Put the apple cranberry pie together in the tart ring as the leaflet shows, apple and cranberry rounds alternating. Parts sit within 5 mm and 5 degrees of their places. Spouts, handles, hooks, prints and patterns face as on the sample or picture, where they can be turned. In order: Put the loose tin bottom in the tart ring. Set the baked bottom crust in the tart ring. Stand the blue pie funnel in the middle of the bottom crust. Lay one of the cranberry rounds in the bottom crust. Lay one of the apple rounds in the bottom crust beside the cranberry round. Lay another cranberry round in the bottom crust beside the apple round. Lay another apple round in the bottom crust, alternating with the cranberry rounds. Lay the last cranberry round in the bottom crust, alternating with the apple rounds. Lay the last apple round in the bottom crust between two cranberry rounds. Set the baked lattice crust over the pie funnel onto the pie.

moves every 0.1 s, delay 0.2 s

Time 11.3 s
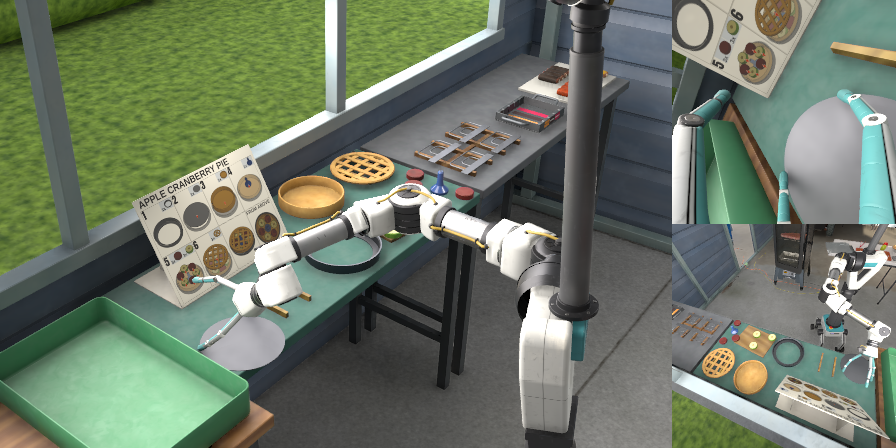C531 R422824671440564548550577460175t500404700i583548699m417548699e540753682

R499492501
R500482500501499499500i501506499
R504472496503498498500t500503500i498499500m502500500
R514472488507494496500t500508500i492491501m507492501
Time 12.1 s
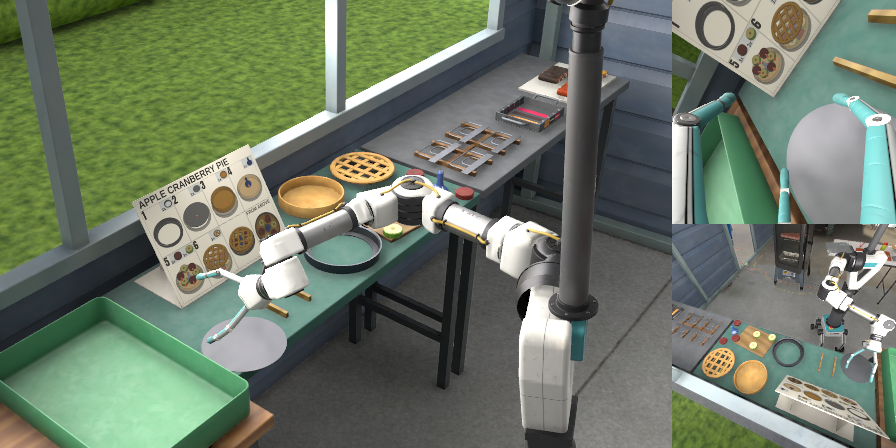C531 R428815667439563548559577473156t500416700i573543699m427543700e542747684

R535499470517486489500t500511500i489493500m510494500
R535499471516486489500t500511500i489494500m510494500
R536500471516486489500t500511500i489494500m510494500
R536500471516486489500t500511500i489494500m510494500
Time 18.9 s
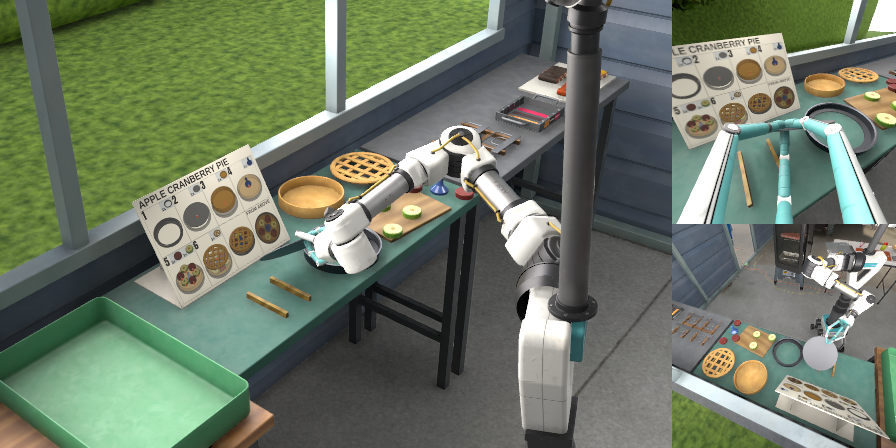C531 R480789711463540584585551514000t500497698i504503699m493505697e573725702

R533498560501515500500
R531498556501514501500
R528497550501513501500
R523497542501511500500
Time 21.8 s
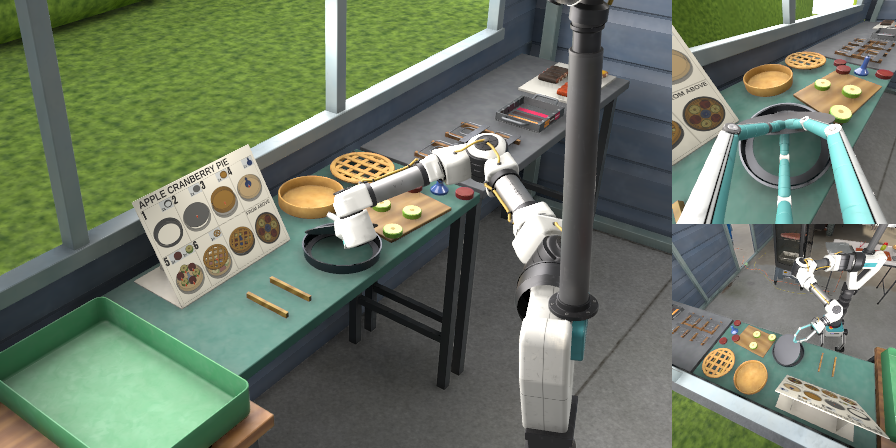C531 R501806745491554584586547479000t500498698i504503699m493505697e588734709

R501522492479500498500
R501520494481500498500
R500516496485500499500
R500512497489500499500m519488491
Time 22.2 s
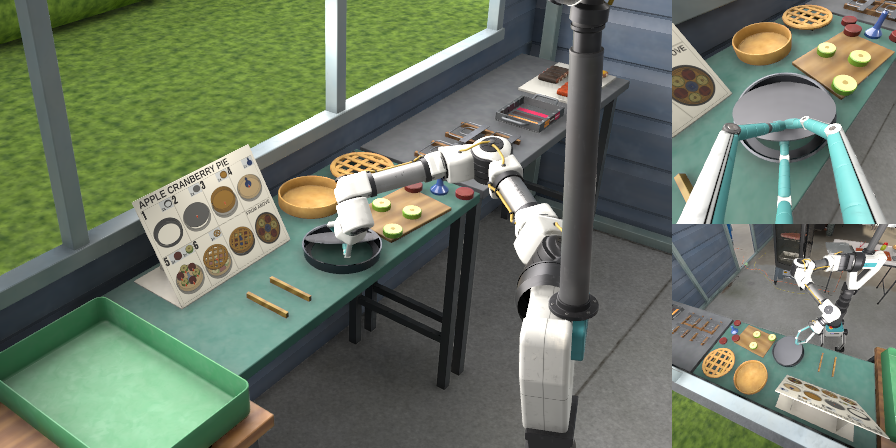C531 R502816741493573568587538469000t500498698i505503699m491506699e591737710

R501506498493500500500
Rt500513495i480489490m517489491
Rt500510496i483491492m514491493
hold
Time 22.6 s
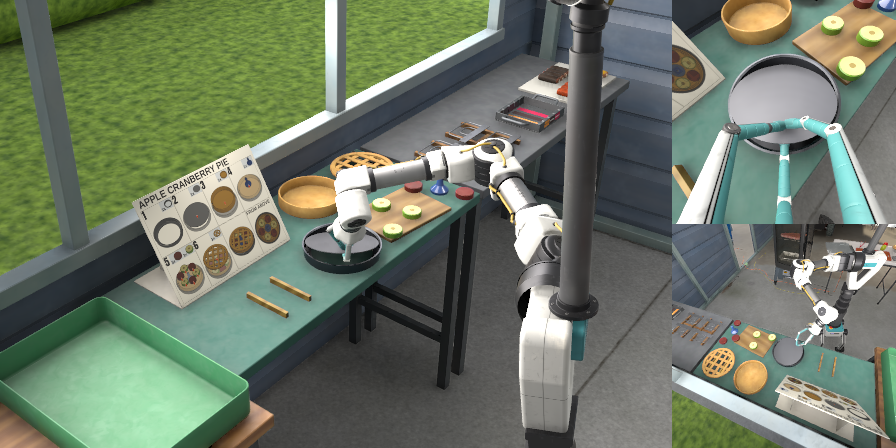C531 R502820740493579561587534465001t500498698i505503699m490507700e592738711

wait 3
R501499499
hold
hold
Rt500507497i486492494m512492494
Rt500494500i499500498m502498497
Rt500479502i514508500m490505499
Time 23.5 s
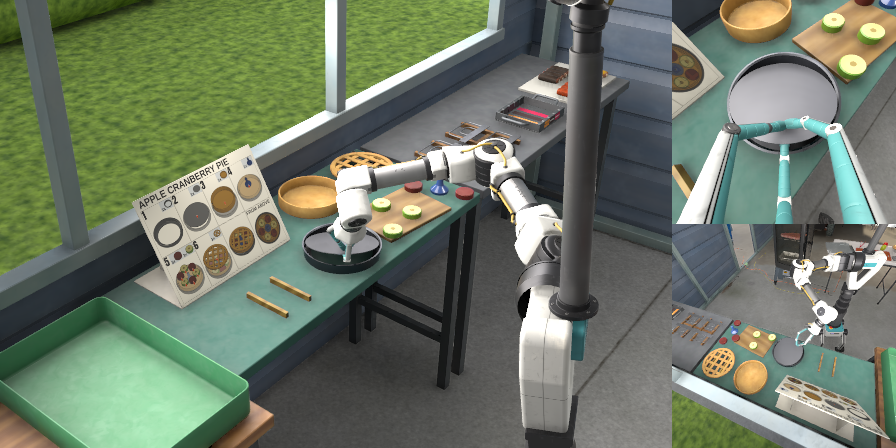C531 R502820740493580560587534465001t500498698i505503699m489507700e592738711

Rt500478502i519512501m486507500
Rt500481501i518511501m485508501
Rm491505500
Rm495502500
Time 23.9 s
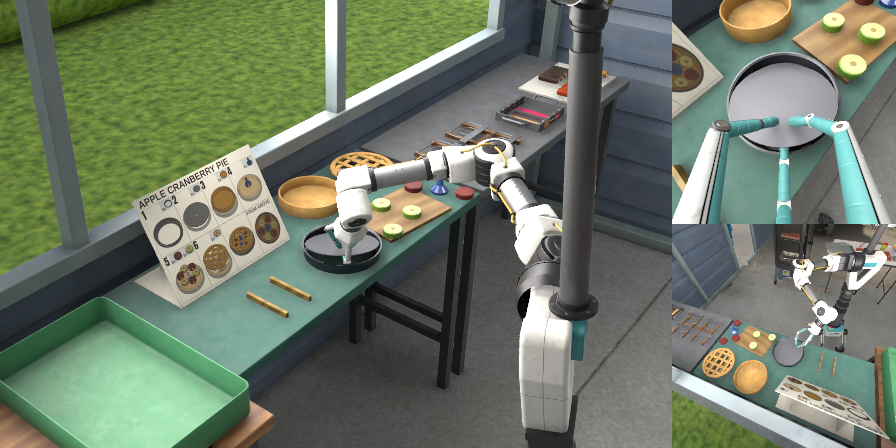C531 R502820740493580560587534465035t500477700i520511700m478513699e592738711

Rm498501500
Rm500499500
Ri499500500m503498500
Rm504498500
Rm505498500
hold
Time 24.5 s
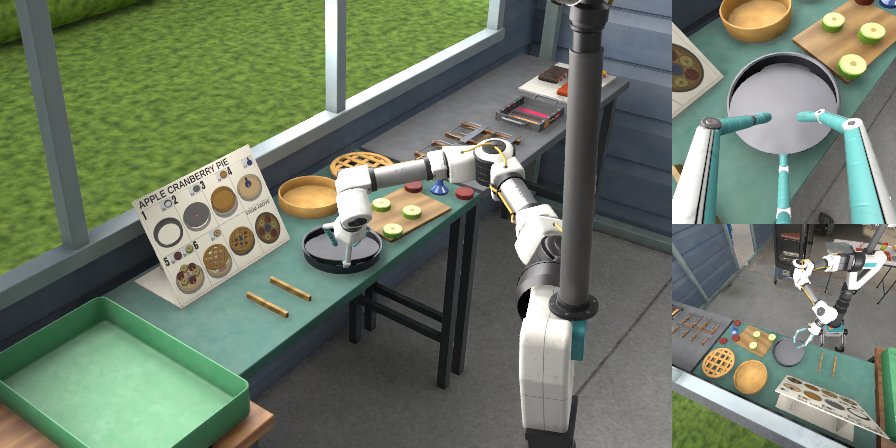C531 R502820740493580560587534465046t500471699i525515699m472515700e592738711

Rm504498499
hold
hold
hold
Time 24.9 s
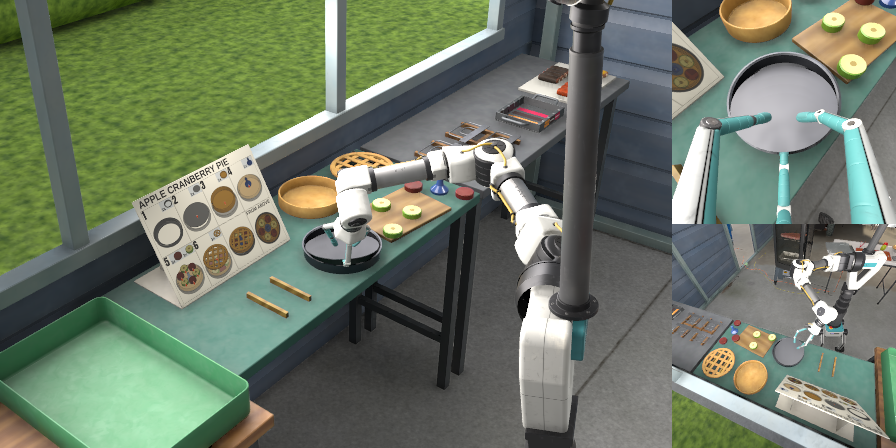C531 R502820740493580560587534465044t500471699i524515699m476514699e592738711

R501499502494500499500
R500500505488499498500
R500501508482499498500
R500502509480500498500e500501500
R500501507479500498500m501499500e498503500
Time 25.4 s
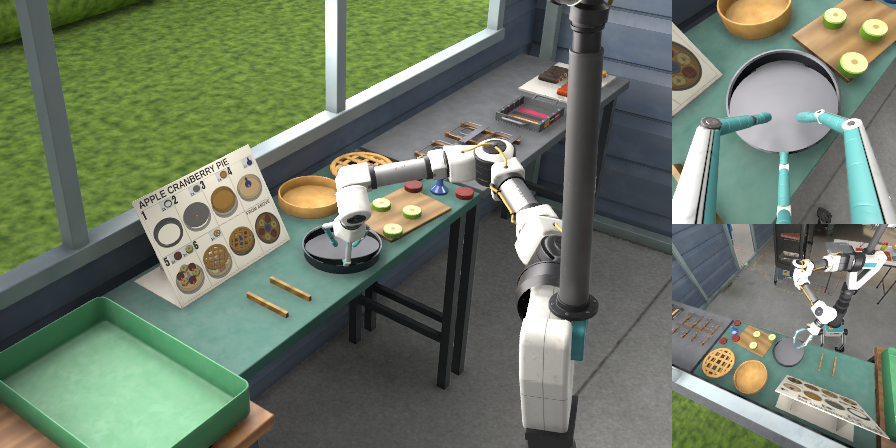C531 R502821741494584554588530463044t500471699i524515699m476514699e593739711

R499498504481500498500e494502499
R500493495486500499500
R500487487
R502480482
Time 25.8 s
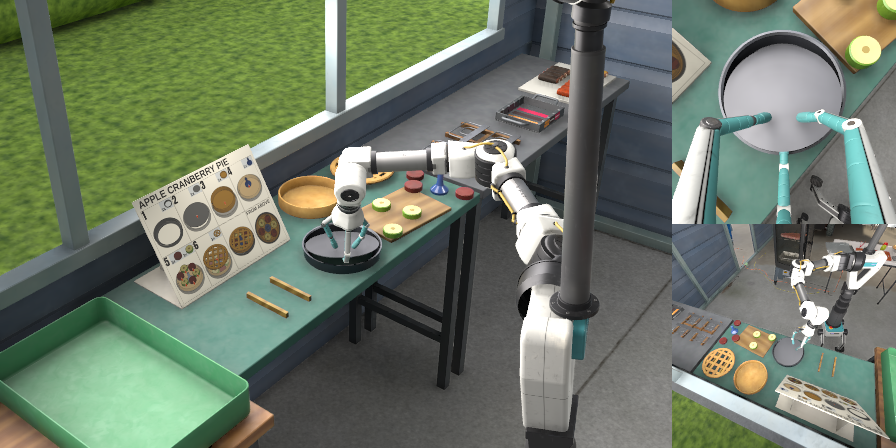C531 R502823742497594533589518457044t500471699i524515699m476514699e592739711

R502475483
R501468487m499500500
R501463491t500497500i503501500m497502500
R501463494t500491500i508504500m491505500
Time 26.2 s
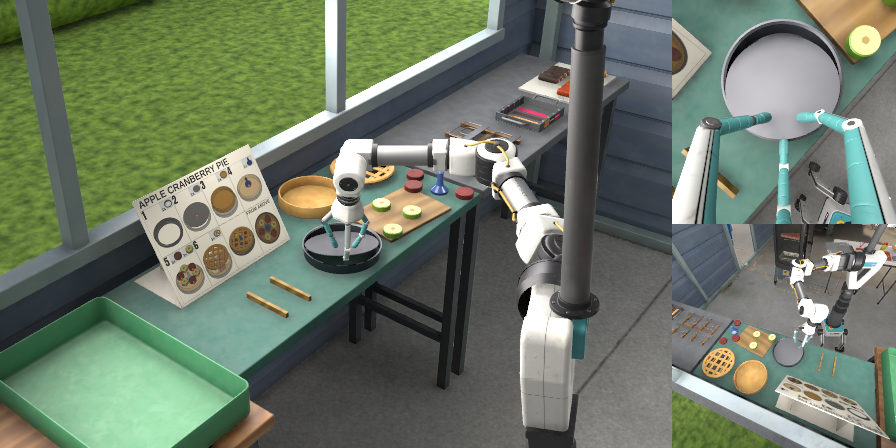C531 R502817737497596529588516456043t500471699i524515699m477513699e593737711

R501467497t500486500i512507500m487508500
R501478498t500484500i515508500m485509500
Rt500483500i516509500m485509500
Rt500483500i516509500m485509500
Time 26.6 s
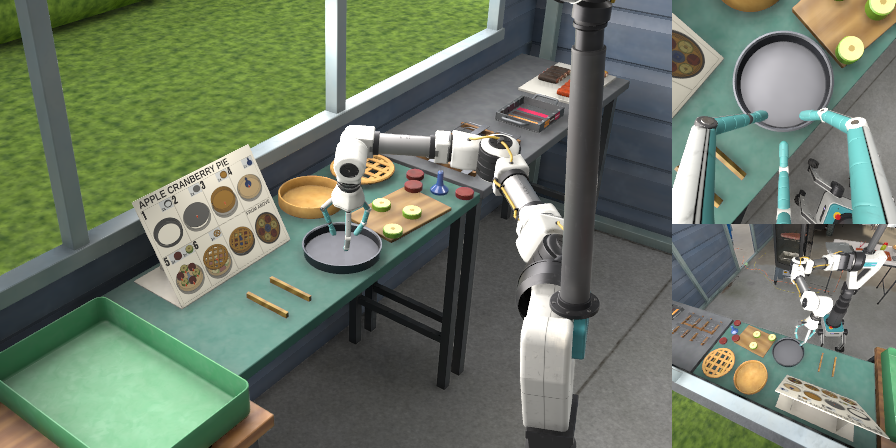C531 R502806736497596529589516456066t500460699i533520699m466519699e594734711

Rt500483500i515509500m484509500
Rt500483500i515509500m484509500
Rt500483500i515509500m484509500
Rt500483500i515509500m485509500
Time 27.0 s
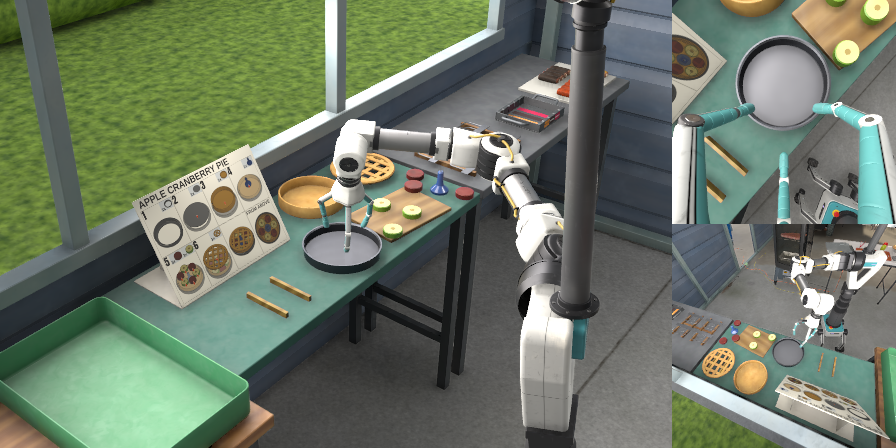C531 R502804736497596529589516456111t500438699i553531699m447531700e594734711

Ri511506500
Rt500494500
B500499500
B503496498
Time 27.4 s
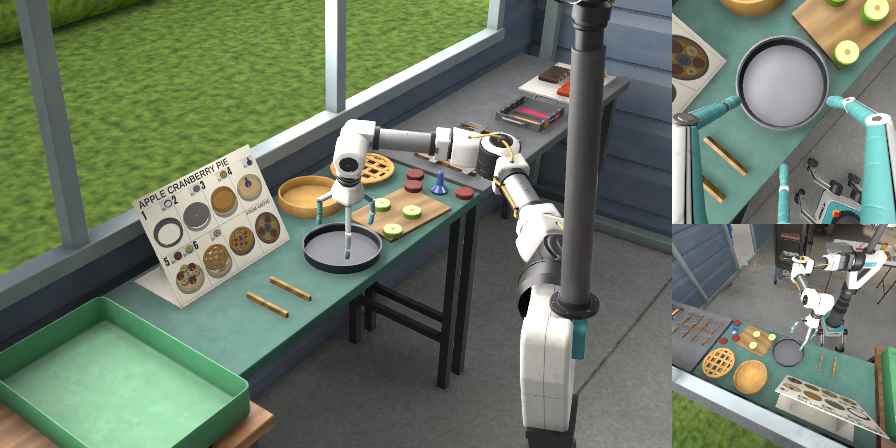C531 R502804736497596529589516456150t500419699i570541700m430541700e594734711

R501498499 B509491493
B517483487
B524476482
B530469478
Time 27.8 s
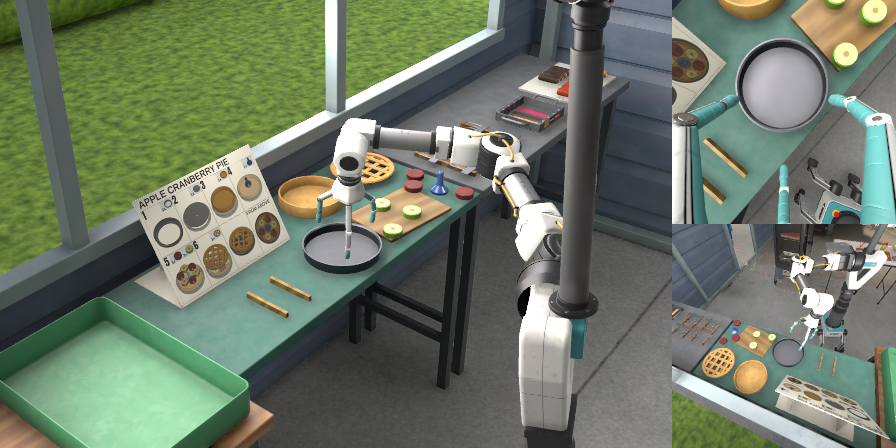C531 R503803739497595530588516455151t500418699i571541700m429541700e594734715

B535464474
B539459470
B543455467
B546452465
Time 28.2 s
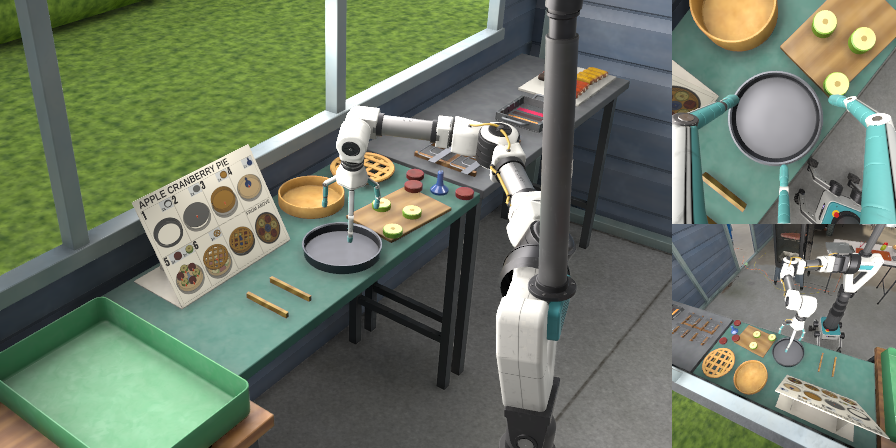C531 R507804764499596529585516449151t500418699i571541700m429541700e597734735

B548451464
B548450463
B548450463
B547452465
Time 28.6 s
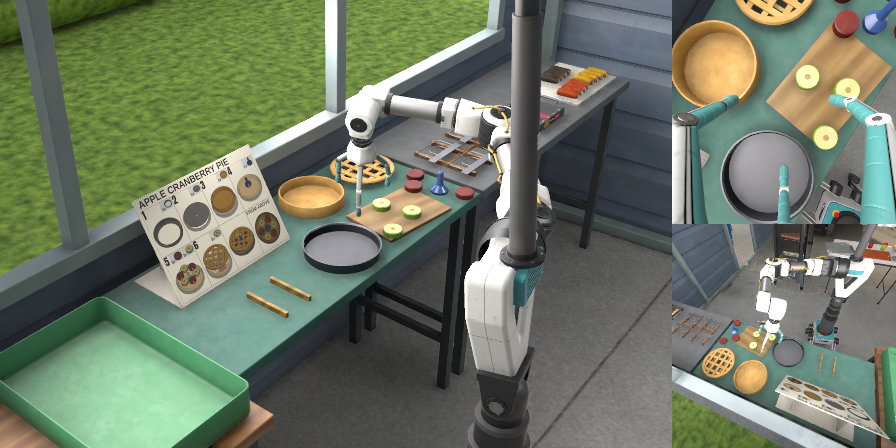C531 R516804800502596529579516441151t500418699i571541700m429541700e603734761

B544455467
B540458469
B536462472
B531468477
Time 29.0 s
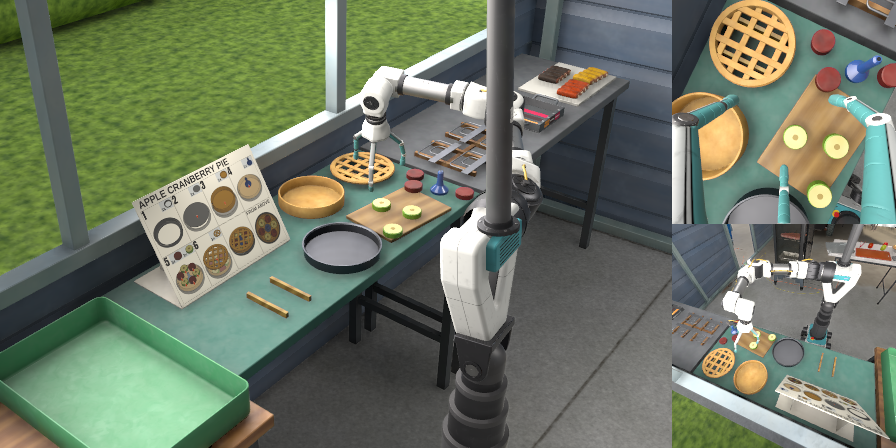C531 R529804833505596528572516433151t500418699i571541700m429541700e611734785

B525475481
B518482486
B511489492
hold
